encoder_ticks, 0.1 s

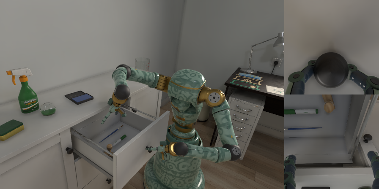R joints 129 32 -110 82 93 -103 41, 506 -198 251, 3 -41 -91, 100 7 0, 83, tips 0 -50 97, 0 49 96. L joints 44 39 -54 113 -99 35 18, 402 -32 82, 22 -91 -36, 85 -1 53, 10, tips 0 13 94, 0 -8 95. Torso joints 137. Camera 1026 327 730, -75 -50 -43, -58 81 6
3510,2413,801,2987,3103,874,2511,83,0,-50,97,0,49,96,2543,2493,1435,3335,922,2441,2250,10,0,13,94,0,-8,95,137

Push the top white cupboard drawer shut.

3552,2399,790,2958,3132,855,2485,83,0,-50,97,0,49,96,2538,2496,1436,3339,919,2435,2255,0,0,-13,77,0,27,65,137
